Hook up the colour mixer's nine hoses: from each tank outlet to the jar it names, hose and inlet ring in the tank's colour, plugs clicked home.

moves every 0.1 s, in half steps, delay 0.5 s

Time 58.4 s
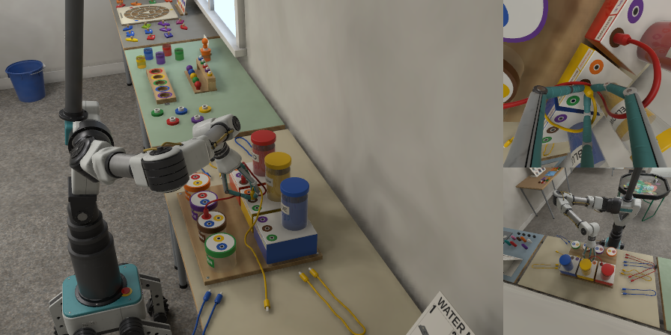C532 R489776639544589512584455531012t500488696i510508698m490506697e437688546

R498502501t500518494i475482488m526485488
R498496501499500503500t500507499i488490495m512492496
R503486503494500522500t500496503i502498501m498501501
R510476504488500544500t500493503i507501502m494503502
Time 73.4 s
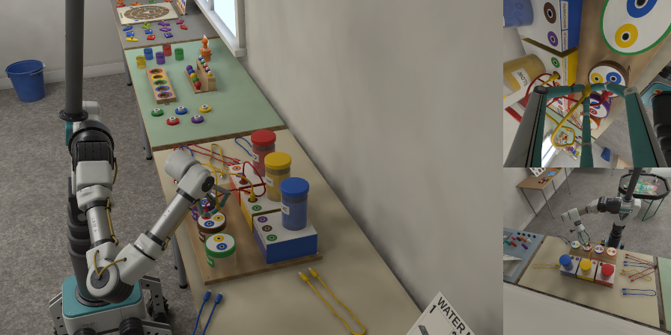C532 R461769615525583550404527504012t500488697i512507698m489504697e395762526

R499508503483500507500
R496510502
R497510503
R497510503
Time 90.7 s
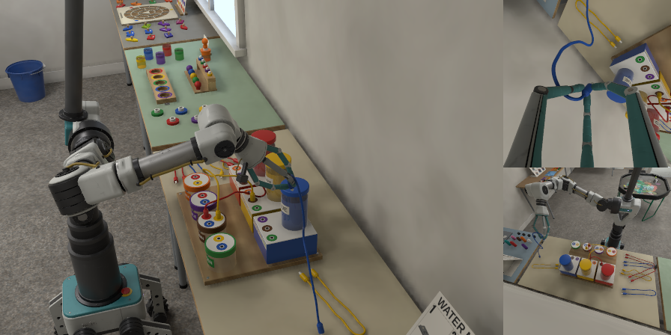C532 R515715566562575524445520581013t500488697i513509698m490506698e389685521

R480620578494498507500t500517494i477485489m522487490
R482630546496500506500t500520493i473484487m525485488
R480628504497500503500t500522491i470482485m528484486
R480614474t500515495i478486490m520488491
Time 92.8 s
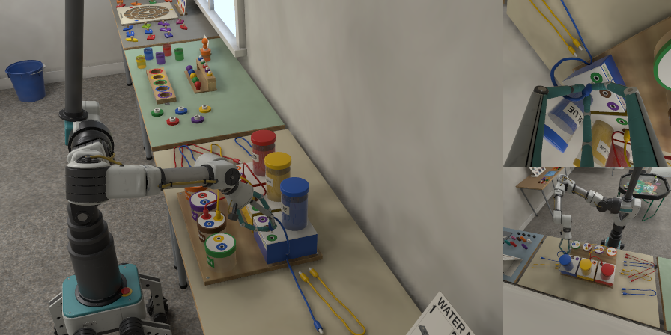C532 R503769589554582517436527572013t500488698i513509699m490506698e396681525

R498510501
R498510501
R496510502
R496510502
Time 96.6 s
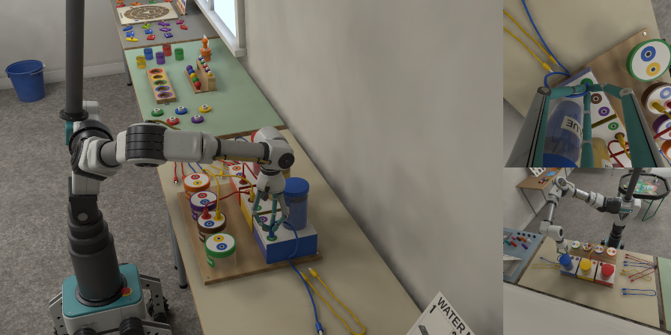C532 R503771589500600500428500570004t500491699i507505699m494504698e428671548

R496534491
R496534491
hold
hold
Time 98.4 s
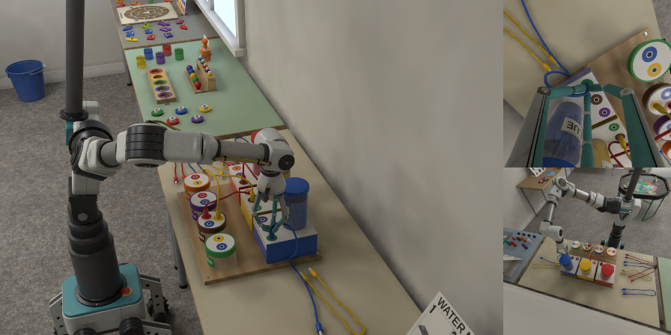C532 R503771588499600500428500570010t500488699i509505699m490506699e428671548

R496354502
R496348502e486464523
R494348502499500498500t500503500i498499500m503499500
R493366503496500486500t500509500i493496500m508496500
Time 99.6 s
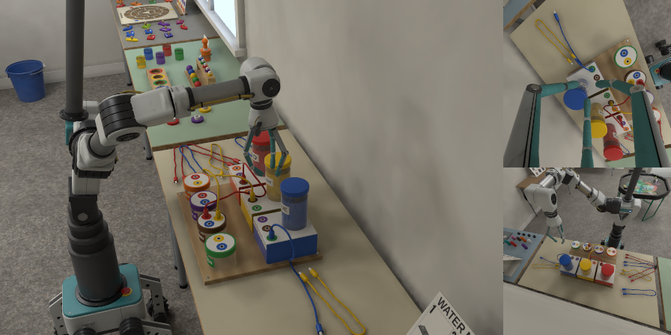C532 R503718589513599498429511570037t500475699i522513698m479512699e413654552

R498498501499500498500t500496501i504502502m494503502
R496498502
Ri503502501
hold
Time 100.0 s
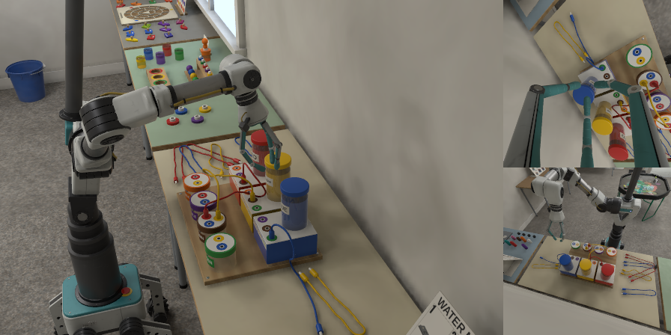C532 R503715589528596496432523569027t500480699i518510699m484509699e405654547

hold
hold
hold
B499496503
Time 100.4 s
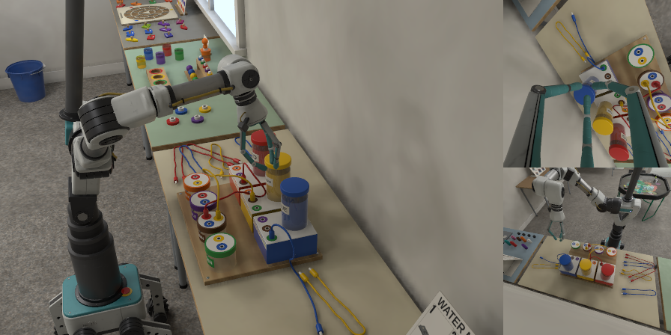C532 R503715589530595495432524569025t500480699i516509699m484509699e404654547

B497487509
B496476516
B494465522
B492457528
B491450533
B491444537
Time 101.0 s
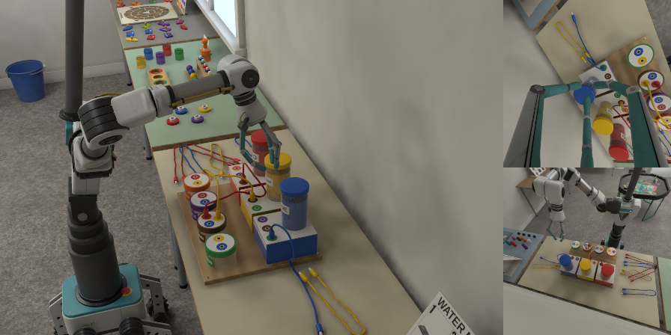C532 R503715589530595495432525569028t500480699i518510699m482510699e405654547

B490440540
B490437542
B490435543
B490435543
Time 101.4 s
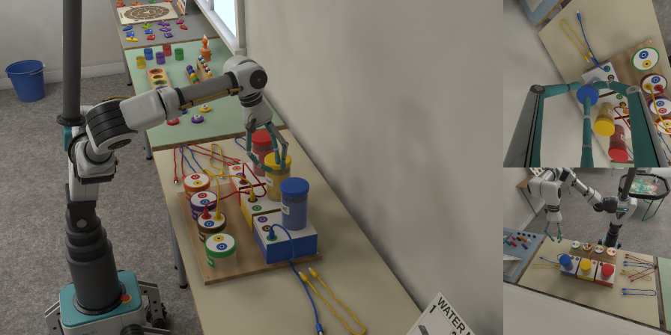C532 R508715586530595497428525565028t500480699i518510699m482510699e413654537

B489437542
B490440539
B491444536
B492451532
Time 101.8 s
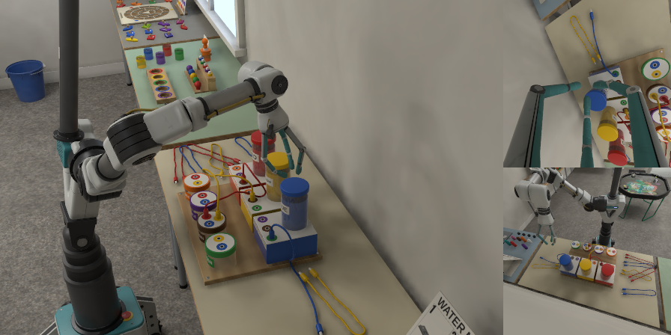C532 R519715580530595501421524556028t500480699i518510699m482510699e429654521

R495496504 B493459528
B494467522
B495476516
B497486509
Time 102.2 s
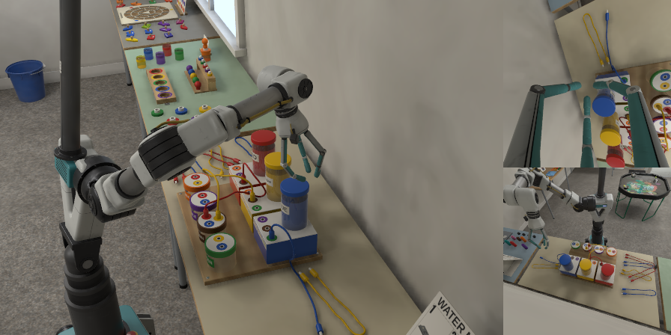C532 R530715576530595504414524546028t500480699i518510699m482510699e448654507

hold
hold
hold
hold
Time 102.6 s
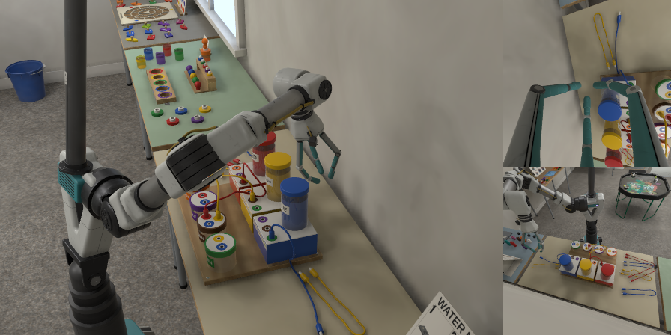C532 R539715574529595507411524538028t500480699i518510699m482510699e462653499

hold
hold
hold
hold
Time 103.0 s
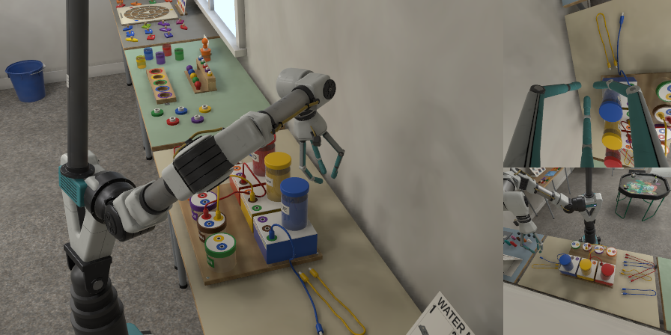C532 R540715574529595507410524537028t500480699i518510699m482510699e465653497

hold
hold
R495518498498490501500
R494542496497476503500
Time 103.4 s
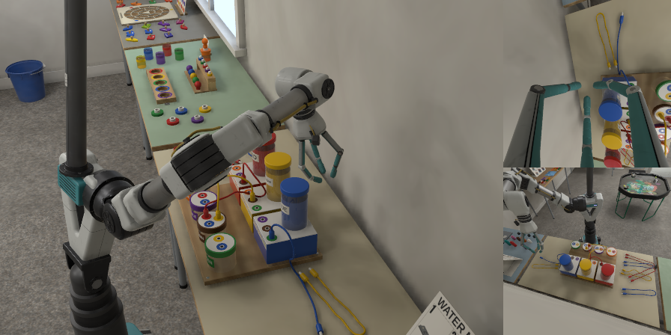C532 R540715574529595507410525537028t500480699i518510699m482510699e465654497

R494566492493454505500
R496576491492436508500
R495582489492420508500
R494586490494410507500
R494592490495406504500
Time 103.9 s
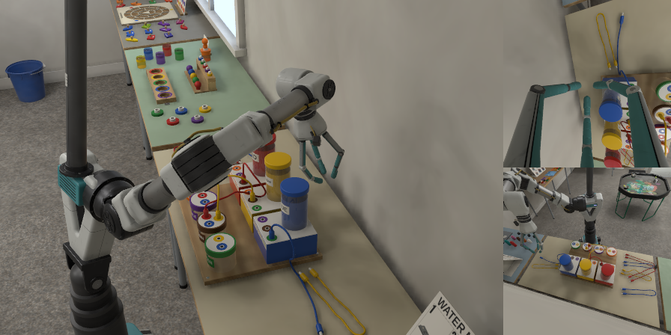C532 R540715574529595507410525536028t500480699i518510699m482510699e466654496

R495596487497404503500
R495600487501404502500
R493604488503404501500
R493604488507404497500
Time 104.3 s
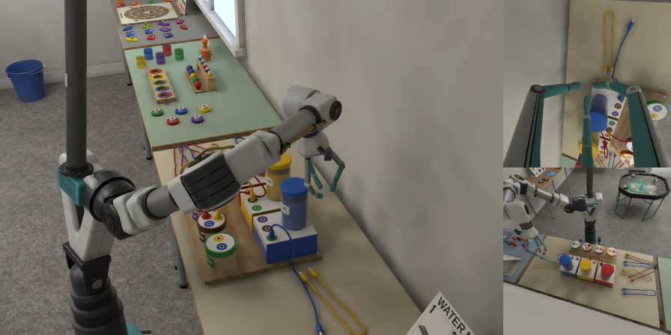C532 R539728572522597512402522503028t500480699i518510699m482510699e471663491

R493604488509404496500
R493604488513404495500
R495602487515404494500
R495600489518406490500
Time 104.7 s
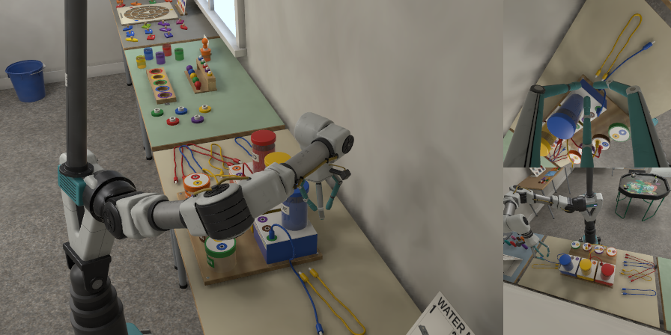C532 R538745571510598519415519450028t500480699i518510699m482510699e477678485

R495594489521408489500
R495586489523414488500
R494578490523422488500
R494570492521434489500
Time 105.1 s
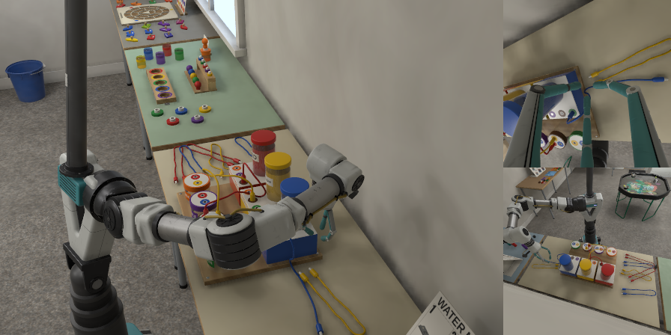C532 R536763569498596527456523413028t500480699i518510699m482510699e481693481

R493562494518448490500
R496548495512464493500
R496536495508478494500
R497520497505488496500
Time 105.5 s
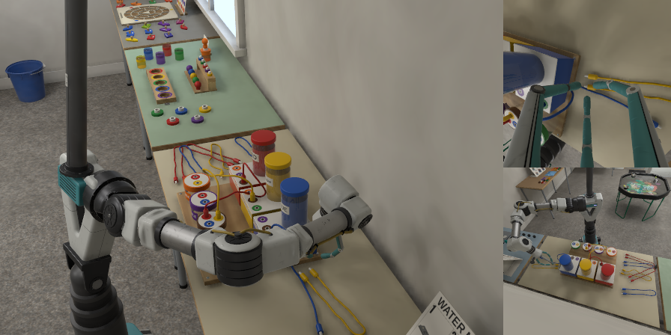C532 R535780568486593533508535406028t500480699i518510699m482510699e483704479

R495510498
R496502500
hold
hold
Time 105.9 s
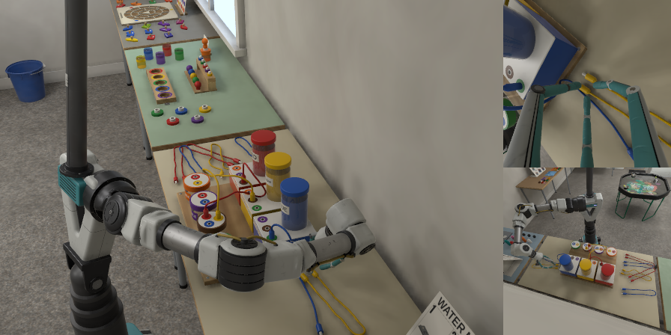C532 R534792567479590538540543419028t500480699i518510699m482510699e484707480

hold
hold
hold
R497496499
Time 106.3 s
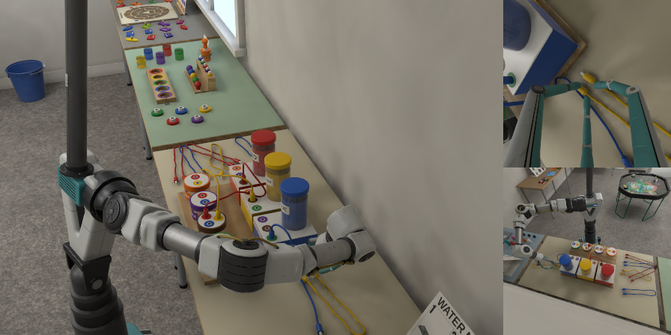C532 R534795567478590538545544422028t500480699i518510699m482510699e484708480

R497496497
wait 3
R504510514
R511524526500502500500
R510534528
R503534518
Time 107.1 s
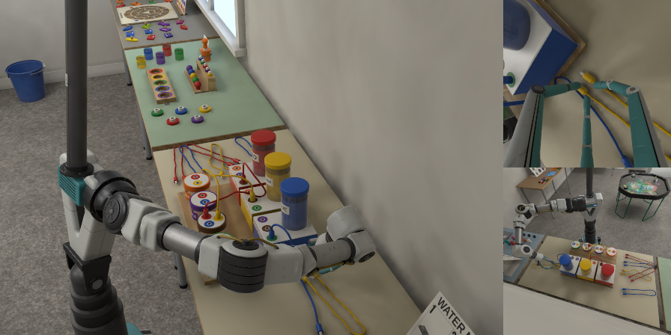C532 R534795566478590538544544422028t500480699i518510699m482510699e484709480

R498526505
R496518500
R496510502
R493504505
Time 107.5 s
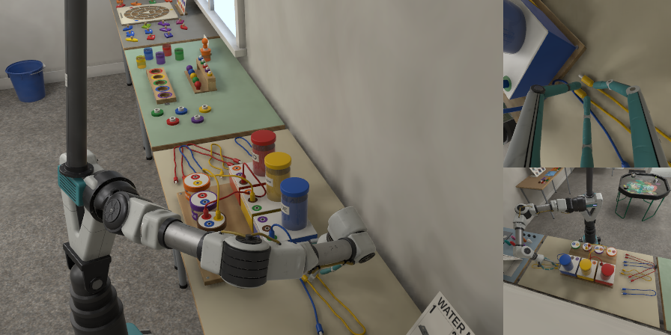C532 R536797569478590538544544422028t500480699i518510699m482510699e486707482

R492502508
R491502510t500500501m501500500
R489502511503500503500t500504499i495497498m506497498
R489504509509500505500t500507498i491495497m509495497
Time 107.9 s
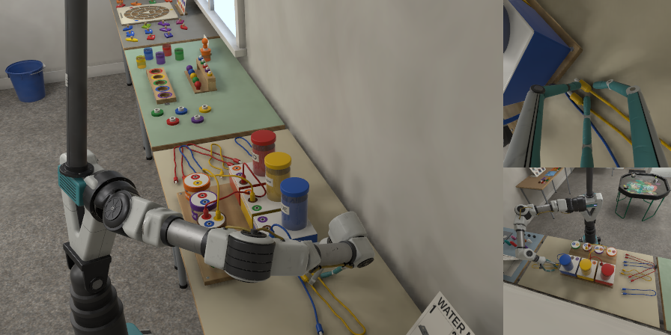C532 R536802570479590539544544422028t500479699i518510699m482510699e488706485

R492504506515500509500t500506498
R493504503517500510500
R494504502517500510500t500503500i495497499m503498499
R494502502516500508500t500504499i494496498m505497498
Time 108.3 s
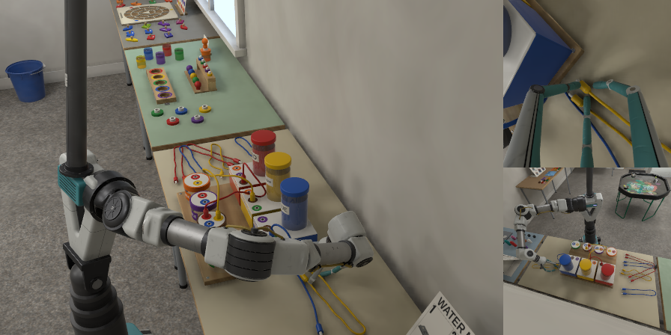C532 R536802572479590539544545422028t500478700i518510699m483510699e488706486

R494500502t500506499i492494498m508496498
Rt500508498i491493497m510495497
Rt500508498i489493496m511495497
Rt500509498i487492495m511494496
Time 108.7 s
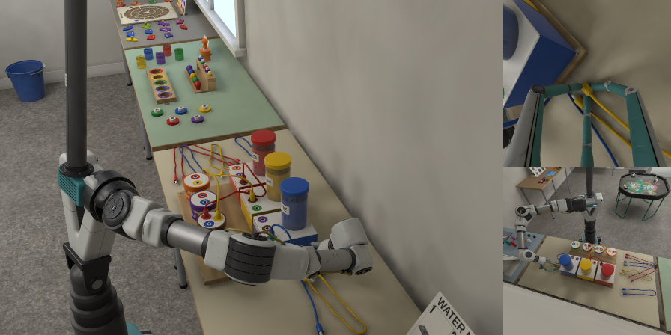C532 R535803573474585546541553426017t500483698i512508697m489507697e488708485

Rt500510497m512493495
hold
hold
R494476500t500513496i482489492m517491493
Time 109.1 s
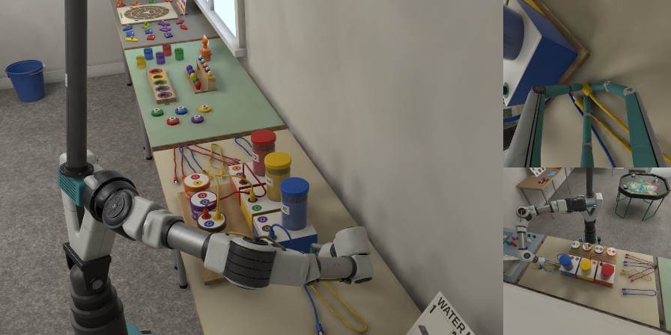C532 R534803574472581551540559429015t500484698i512507698m490506697e488710485

R494450500500500500500i481488491m518490492
R493414503t500514496i479488491m519490492
R491386504t500515495i478487490m521489491
R488364507500500496500t500516494i477487489m522489490e482496477
R483352511501500491500t500517494i476486488m523488489
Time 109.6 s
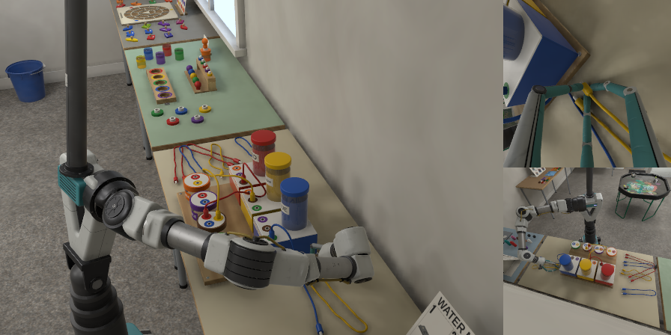C532 R534803574472581551540559429014t500485697i512507698m490506697e488710485

R479348513502498484500t500518494i474485488m524488489
R476346514502498478500t500518493i473484486m526487487
R474348515503496471500t500519493i472483486m527486487
R470346517503496466500t500520492i470483485m528485486
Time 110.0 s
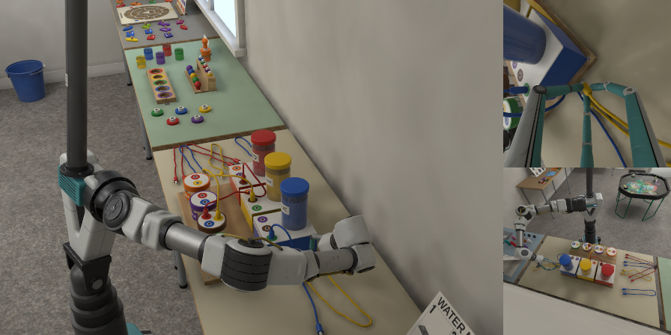C532 R534791574472581552540559429013t500486697i511507697m490505697e486709482

R469348519504492462500
R469348519503490460500
R468350522502488458500
R468348522503488455500m529486486
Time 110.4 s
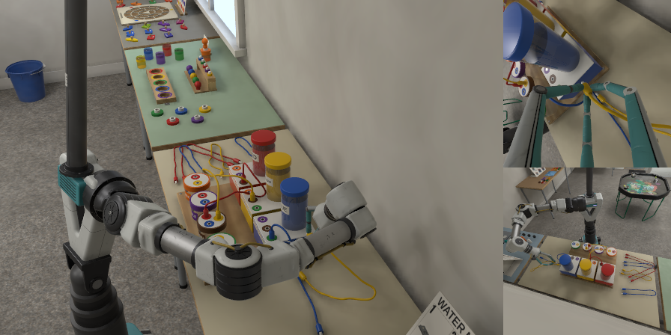C532 R532766576479583552545556430012t500486697i511507697m491505697e482710477

R467350520502488454500e493454505
R467350520500488452500e492446508
R467350520498486449500
R468350522497486447500
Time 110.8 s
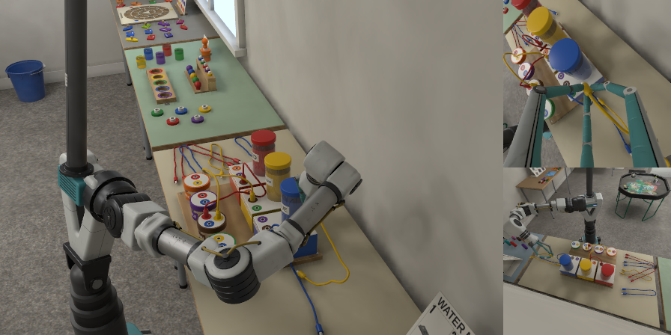C532 R528741579495584553558546433012t500487697i511507697m491505697e479708474

R467350520495484441500
R469352513492484440500
R466366497490482446500
R461382479490482454500
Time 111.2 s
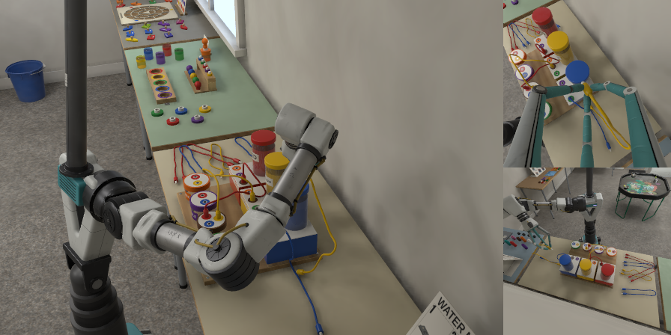C532 R525715583514582555573529438012t500487697i511507697m491506697e478699475

R455412460488480466500t500519493i470482484m530487485
R449440450487478473500
R444466443485478480500
R441484442484478483500
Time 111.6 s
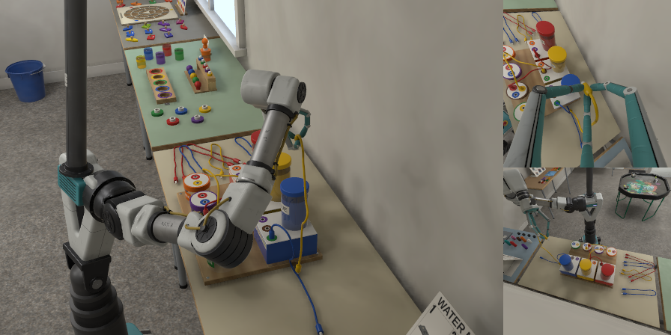C532 R521689586536576555583501445012t500487697i511507697m491506697e474685477

R441496442484478483500t500522492i470482486m528483486
R439500443484478483500e505548481
R441504442484478483500
R441506442485478485500
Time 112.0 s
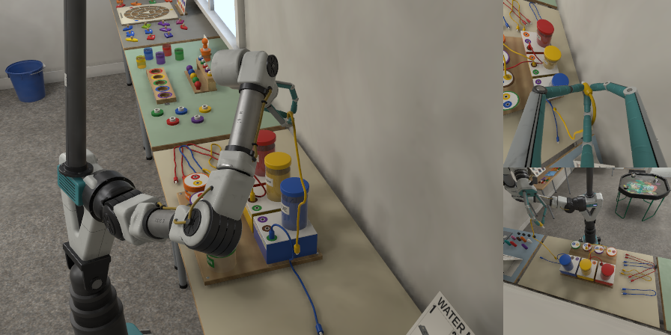C532 R515672581546570555587477456012t500487697i511507697m491506697e470680476

R441510442485478485500
R440518440485478485500
R440534440482480484500
R443556446480480484500
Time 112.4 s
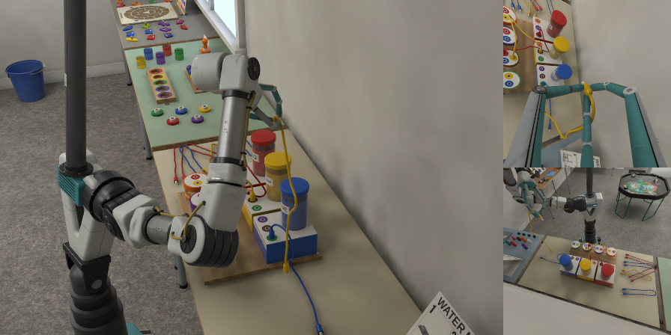C532 R506671571547569555588464470012t500487697i511507698m491505697e468686472

R453586470479480485500
R467610499479480485500
R486620538477480486500
R500618572475480487500
